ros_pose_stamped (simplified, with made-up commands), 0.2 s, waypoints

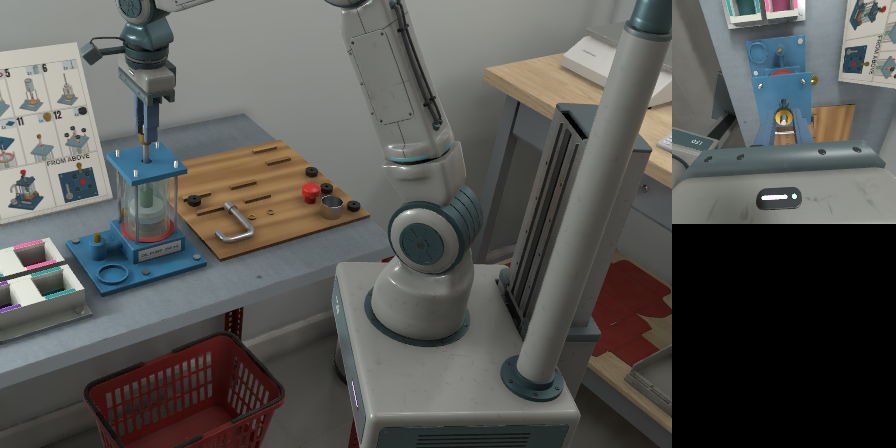R 484 -282 1089, 0 0 -100, 47 -88 1, 23. Base. Camera 406 967 1750, -17 -82 -55, -99 13 12
pose: {position: {x: 0.4844, y: -0.2816, z: 1.0889}, orientation: {x: 0.971, y: 0.240, z: 0.002, w: 0.002}}
gripper: {position: 0.0232}
base: {forward: 0.0000, left: 0.0000, turn_left: 0.000}

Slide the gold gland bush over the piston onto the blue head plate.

pose: {position: {x: 0.4836, y: -0.2822, z: 1.0638}, orientation: {x: 0.971, y: 0.240, z: 0.002, w: 0.003}}
gripper: {position: 0.0198}
